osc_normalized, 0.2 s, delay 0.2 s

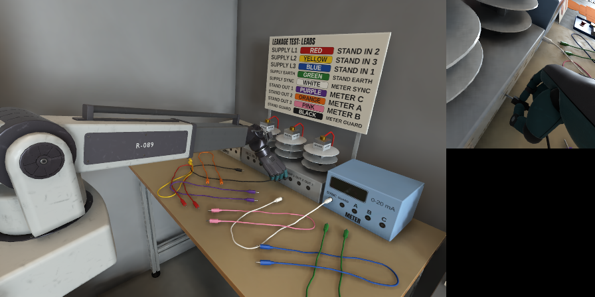R 834 -61 36, 34 9 -93, -12 -98 -14, 0, tips 18 37 105, 19 57 103, 7 33 70, -8 29 63, -17 31 56. Base. Camera -16 -502 557, 69 61 -38, 66 -75 1

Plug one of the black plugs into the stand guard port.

[0.028, -0.007, 0.003, 0.000, 0.000, 0.000, 1.00, 0.005, 0.007, -0.012, 0.006, -0.005, -0.005, 0.000, 0.000, 0.000, 0.000, 0.000, 0.000, 0.000, 0.000, 0.000, 0.000, 0.000, 0.000]
